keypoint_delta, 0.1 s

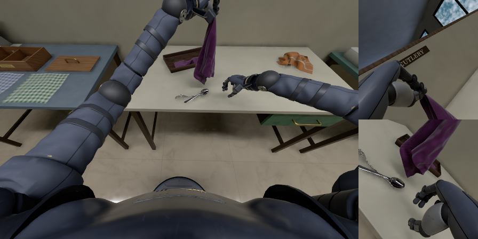R 262 466 475, -6 99 16, -34 -17 93, 30, tips 15 24 124, 23 70 125, 7 69 125, -10 40 66, -21 39 60. L 138 166 610, 50 64 58, -42 77 -49, 0, tips 13 -43 124, 24 -46 124, 7 -52 127, -10 -43 56, -22 -42 51. Base. Head 0 57. Camera 1402, 0 84 54, 100 0 0

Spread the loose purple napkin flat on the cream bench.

R500500500501501496498499504t500500500i500500500m500500500r500500500l500500500 Lt506471486i495512494m497517490r500500500l500500500 B500500500
